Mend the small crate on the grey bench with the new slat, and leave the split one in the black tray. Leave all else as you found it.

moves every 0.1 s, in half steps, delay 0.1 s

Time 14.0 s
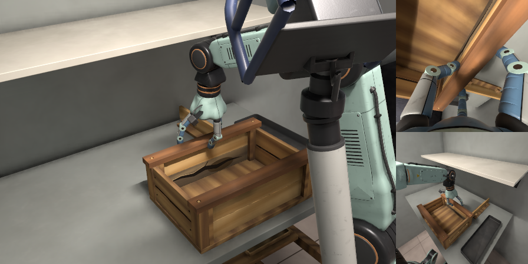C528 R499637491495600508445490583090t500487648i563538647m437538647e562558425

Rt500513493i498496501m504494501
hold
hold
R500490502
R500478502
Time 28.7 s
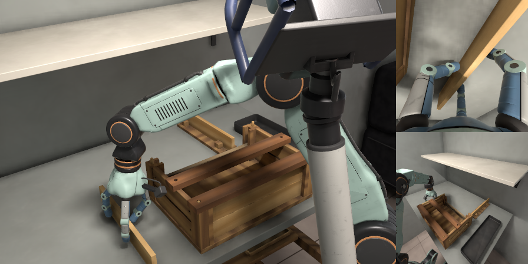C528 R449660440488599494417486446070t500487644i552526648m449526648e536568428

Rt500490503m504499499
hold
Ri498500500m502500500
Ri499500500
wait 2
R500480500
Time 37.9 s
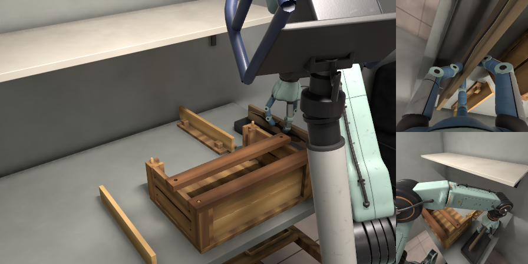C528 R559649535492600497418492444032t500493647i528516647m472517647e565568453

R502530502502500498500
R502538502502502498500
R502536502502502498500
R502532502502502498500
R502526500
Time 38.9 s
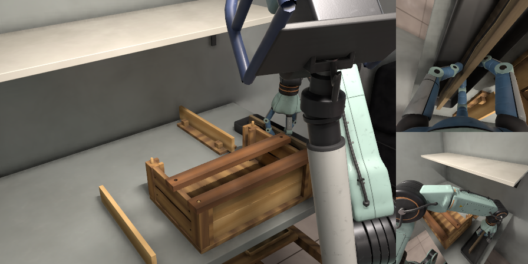C528 R560660536494600499417494445032t500493646i528517646m472517647e565569455

Rt500494498i512505501m487506501
Rt500493498i514505501m486506501
Rt500491500i511506500m487507500
Rt500486503i508505499
Rt500487504m496503499
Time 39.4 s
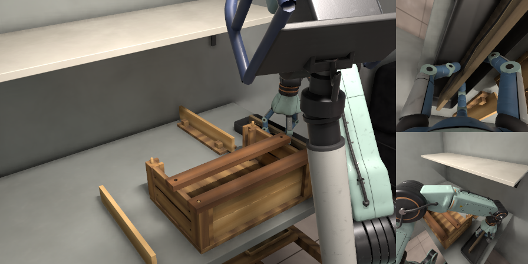C528 R560660536494600499417494445059t500487643i543524648m457525648e565569455

Ri502502499m499501499
hold
hold
hold
R500482500
R500462500
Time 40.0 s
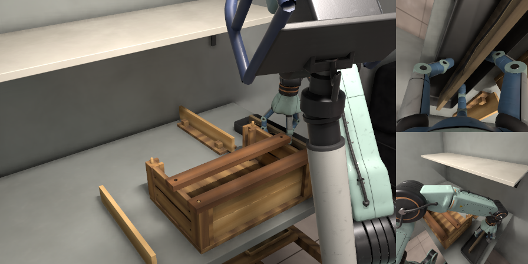C528 R560660536494600499417494445074t500474647i547527647m453527647e565569455

R498454502502500500500
R493456505504500501500
R475462513507498506500
R456468521512498511500
R436476529519498517500
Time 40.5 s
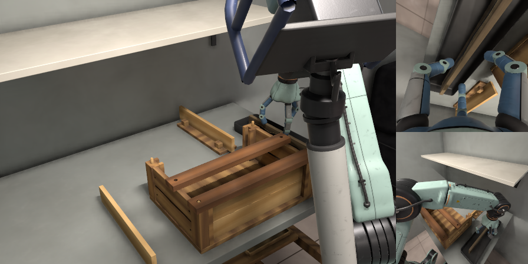C528 R557649537492600502417494444074t500474647i547527647m453527647e565568452

R419478533524496522500
R404478534527496525500
R394480531527496525500
R387480528527496525500
R386482521526496522500
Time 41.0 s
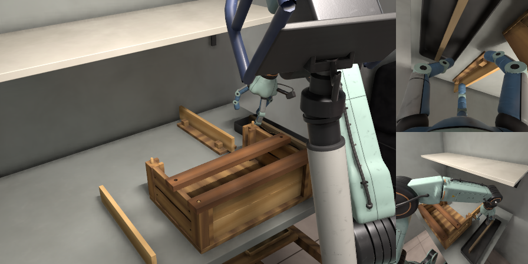C528 R533643547473594522420491440074t500474647i547527647m453527647e562566449

R392486516520498519500
R396492517517498516500
R410502518512498511500
R426508518505498507500
R449512517
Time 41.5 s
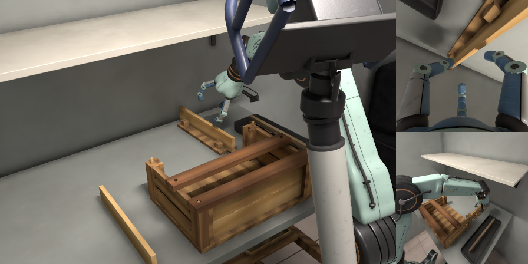C528 R505640552459584537423490437074t500474647i547527647m453527647e557568449

R470514516
R486510509
R493504503
hold
hold
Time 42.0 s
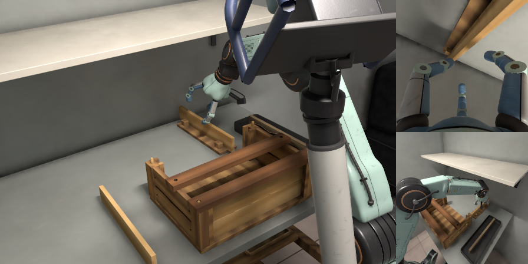C528 R497642556458583537424489436074t500474647i547527647m453527647e553572454

hold
R502514502493500494500
R503530505484500488500
R503538507478500487500
R503540505476500486500
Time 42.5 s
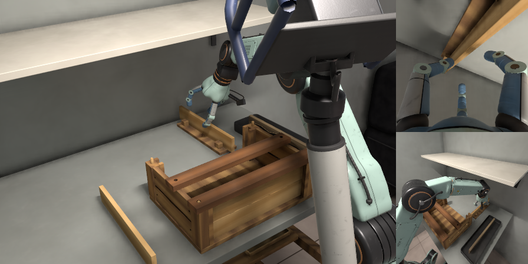C528 R497647556462588530423488437074t500474647i547527647m453527647e552574457

R503540503477500484500
R503542505477500484500
R505536505480500487500
R505530503484500488500
R502516500
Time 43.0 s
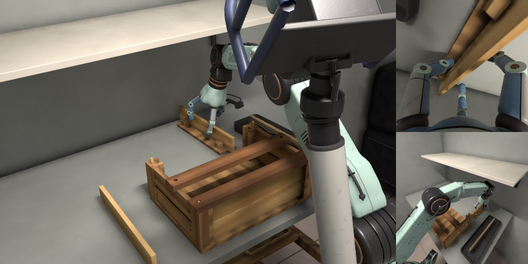C528 R499657557474596511422486440074t500474647i547527647m453527647e548586469

R500506502
R500500500500500500500
hold
R500500500t500509500i492495500m508495500
Rt500508502i488493500m511493500
Rt500508501m511494500
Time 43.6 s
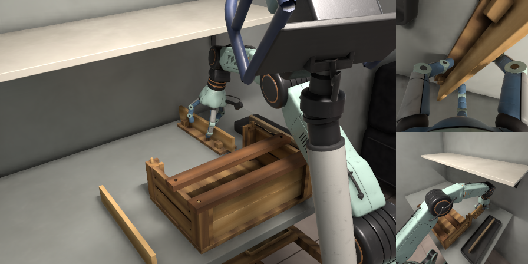C528 R499659557476597509421486440072t500475647i546527647m454527647e547590472

Rt500511499i490494500m510494500
Rt500513497i491495500m509495500
Rt500512497
Ri495497500
Rt500506498i496497500
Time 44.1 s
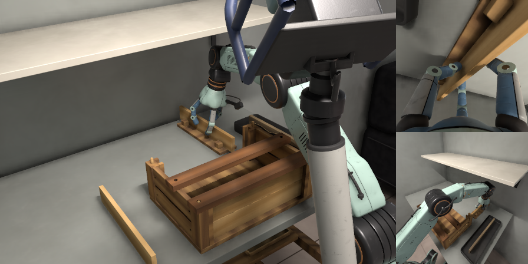C528 R499659557476597509421486440038t500492646i531518647m469518647e547590472

Rt500507496i496496499m503497500
Rt500509495i496495499m504496500
Rt500509495i496493498m505494499
Rt500509495i496492498m505493499
Ri497491497m505491498
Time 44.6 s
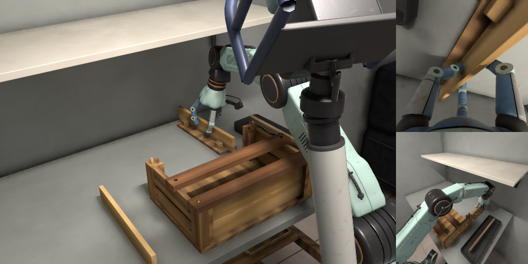C528 R499659557476597509421486440034t500495645i529518647m471519647e547590472

hold
hold
hold
hold
R500486500
R500472500
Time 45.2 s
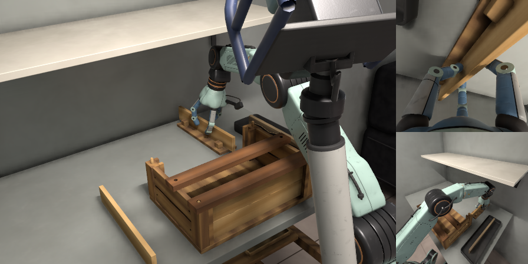C528 R499659557476597509421486440033t500494645i529517646m472518647e547590472

R501466494500502500500
R502468484502506502500
R503472462503514503500
R505480440505524503500
R509480416507534506500
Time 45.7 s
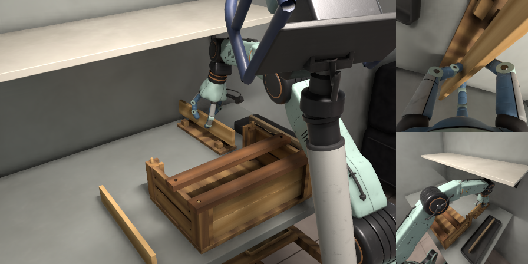C528 R499652554476596511419486443033t500494645i529517646m472518647e548583466

R512478400506542508500
R511468396505550507500
R507458395501556506500
R503452406497556505500
R498448418493558503500
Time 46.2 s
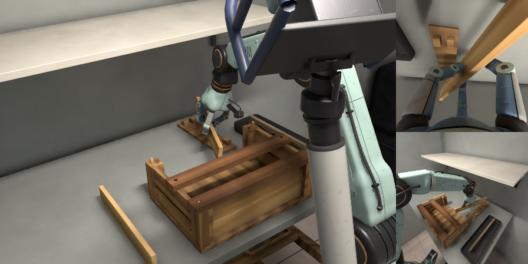C528 R502643527477594527403482482033t500494645i529517646m472517647e556563437

R496448427490558500500
R492452435490558500500
R489460438490560500500
R487468442488558497500
R486478445489556495500
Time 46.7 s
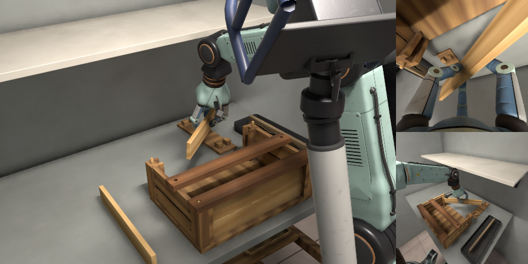C528 R501630507492595530409480538033t500494645i529517646m472517647e563558424

R486486452489554495500
R489496459491546496500
R491502465493538496500
R495504476495528497500
R497504485496518499500
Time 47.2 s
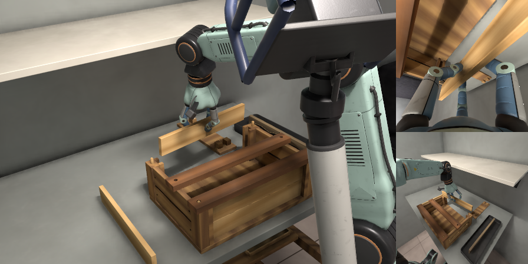C528 R498628494507597522436487576033t500494645i529517646m472517647e560558426

R500504492496510499500
R501502496498504500500
hold
hold
R500506500498504498500
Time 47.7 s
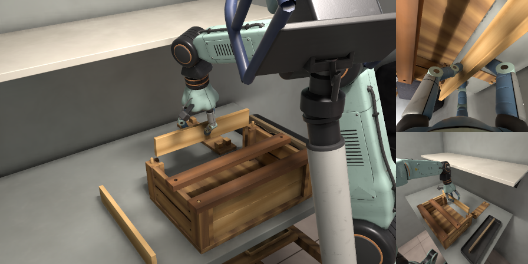C528 R498628492509598519443489581033t500494645i529517646m472517647e560559426

R500510502499506496500
R498512502
R500510500500502500500
R502510500
R502510500
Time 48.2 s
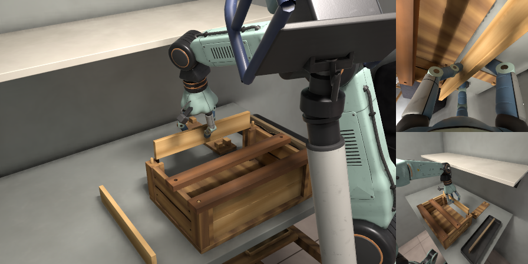C528 R498631492512598518445491583033t500494645i529517646m472517647e558559427

R502508500
R503506503500500498500
R502508502
R500510500503500497500
R498512498
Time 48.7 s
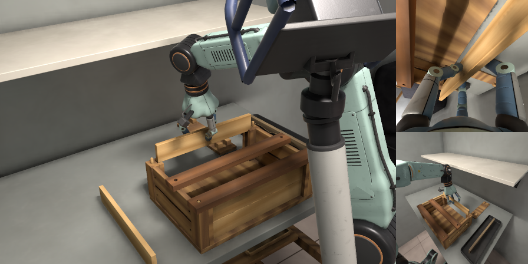C528 R498633492512598518445491583033t500494645i529517646m472517647e558560428

R498512498
R498510500
hold
hold
hold
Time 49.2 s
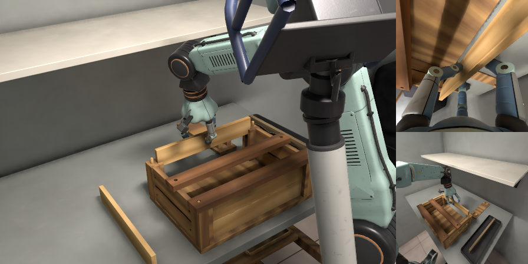C528 R498636492514597520445491583033t500494645i529517646m472517647e557560428

R500520498
R500540498
R500554500
R500560500t500502499i500501501m498499499
R500562500t500504498i501501502m497499499
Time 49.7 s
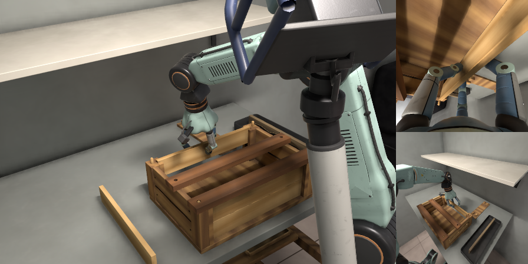C528 R498645492514597519445491583033t500494645i529517646m472518647e556560429

R502560500t500505497m496498498
R502548500t500506497m497496499
R500532500t500507496i500497500m498494499
R500518500t500507497i499496499m499492500
hold
